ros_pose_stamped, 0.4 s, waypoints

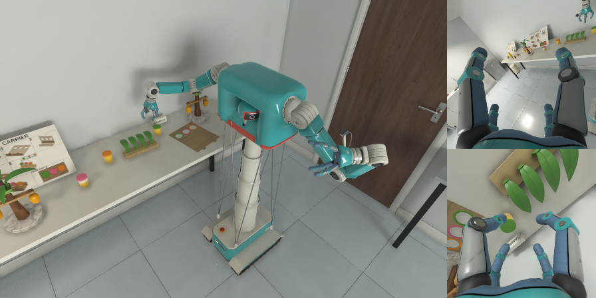R 335 -633 204, 13 -22 -97, 5 -97 23, 65, tips 0 -39 123, 39 0 123, 0 39 123, -39 0 123. L 188 468 522, 72 -69 -14, -66 -73 21, 126, tips 0 73 123, 73 0 123, 0 -73 123, -73 0 123. Base. Camera 924 819 1163, -50 -59 -64, -77 63 2
right_pose: {position: {x: 0.3351, y: -0.6326, z: 0.2037}, orientation: {x: 0.991, y: 0.034, z: 0.059, w: 0.115}}
right_gripper: {position: 0.0650}
right_thumb: {thumb_x: 0.0000, thumb_y: -0.0393, thumb_z: 0.1234}
right_index: {index_x: 0.0389, index_y: 0.0000, index_z: 0.1229}
right_middle: {middle_x: 0.0000, middle_y: 0.0390, middle_z: 0.1233}
right_ring: {ring_x: -0.0390, ring_y: 0.0000, ring_z: 0.1231}
left_pose: {position: {x: 0.1880, y: 0.4682, z: 0.5217}, orientation: {x: 0.725, y: -0.204, z: 0.580, w: 0.309}}
left_gripper: {position: 0.1261}
left_thumb: {thumb_x: 0.0000, thumb_y: 0.0727, thumb_z: 0.1231}
left_index: {index_x: 0.0728, index_y: 0.0000, index_z: 0.1231}
left_middle: {middle_x: 0.0000, middle_y: -0.0728, middle_z: 0.1231}
left_ring: {ring_x: -0.0728, ring_y: 0.0000, ring_z: 0.1231}
base: {forward: 0.0000, left: 0.0000, turn_left: 0.000}

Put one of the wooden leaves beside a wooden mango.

right_pose: {position: {x: 0.3374, y: -0.6351, z: 0.1582}, orientation: {x: 0.961, y: -0.273, z: 0.027, w: 0.032}}
right_gripper: {position: 0.0653}
right_thumb: {thumb_x: 0.0000, thumb_y: -0.0389, thumb_z: 0.1234}
right_index: {index_x: 0.0395, index_y: 0.0000, index_z: 0.1230}
right_middle: {middle_x: 0.0000, middle_y: 0.0388, middle_z: 0.1233}
right_ring: {ring_x: -0.0389, ring_y: 0.0000, ring_z: 0.1232}
left_pose: {position: {x: 0.1880, y: 0.4682, z: 0.5218}, orientation: {x: 0.725, y: -0.204, z: 0.580, w: 0.309}}
base: {forward: 0.0002, left: 0.0000, turn_left: 0.000}
